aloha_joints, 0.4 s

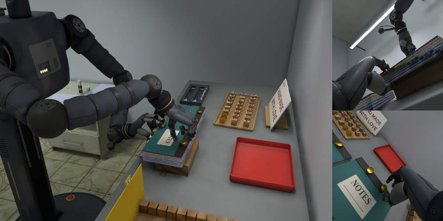R joints 75 20 -83 85 49 -64 49, 619 3 902, 0 0 -100, 93 37 0, 20, tips 15 23 124, 16 71 126, 7 44 75, -10 40 66, -21 39 60. L joints 28 32 -90 93 -88 -90 119, 502 114 848, 98 2 -18, -18 -1 -98, 35, tips 15 -21 124, 24 -71 125, 7 -71 125, -11 -43 55, -22 -42 51. Torso joints 684. Base. Camera 846 -816 1433, -29 84 -45, 95 32 -2
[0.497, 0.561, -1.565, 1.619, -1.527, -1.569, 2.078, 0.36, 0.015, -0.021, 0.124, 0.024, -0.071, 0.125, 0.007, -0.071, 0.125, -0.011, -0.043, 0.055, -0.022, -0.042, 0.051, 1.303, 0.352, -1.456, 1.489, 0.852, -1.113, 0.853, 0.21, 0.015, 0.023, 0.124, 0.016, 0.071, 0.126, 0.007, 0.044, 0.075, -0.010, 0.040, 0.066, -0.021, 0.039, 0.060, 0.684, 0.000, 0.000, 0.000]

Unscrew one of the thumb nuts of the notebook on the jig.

[0.497, 0.565, -1.565, 1.629, -1.522, -1.565, 2.072, 0.21, 0.020, -0.066, 0.104, 0.021, -0.050, 0.119, 0.006, -0.053, 0.118, -0.010, -0.044, 0.055, -0.022, -0.042, 0.051, 1.276, 0.176, -1.459, 1.391, 0.635, -1.520, 1.484, 0.20, 0.015, 0.024, 0.124, 0.016, 0.070, 0.125, 0.006, 0.044, 0.075, -0.010, 0.040, 0.066, -0.021, 0.039, 0.060, 0.684, 0.000, 0.000, 0.000]
